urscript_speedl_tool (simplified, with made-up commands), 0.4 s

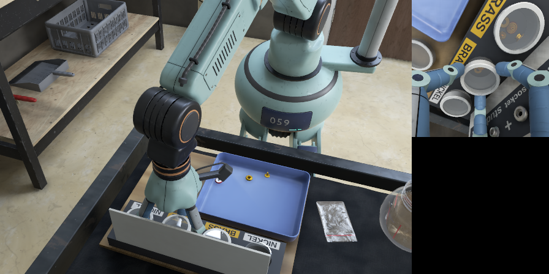R -53 604 443, 0 100 0, -25 0 -97, 49, tips 0 -32 146, 28 15 146, -29 17 146. Base. Camera 668, 0 66 75, 100 0 0

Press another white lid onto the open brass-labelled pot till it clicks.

speedl(in_tool([0.000, 0.000, 0.010, 0.00, 0.00, 0.00]), a=5)
rq_move(194)
set_thumb([0.000, 0.000, 0.000])
set_index([0.000, 0.000, 0.000])
set_middle([0.000, 0.000, 0.000])
set_base([0.000, 0.000, 0.000])
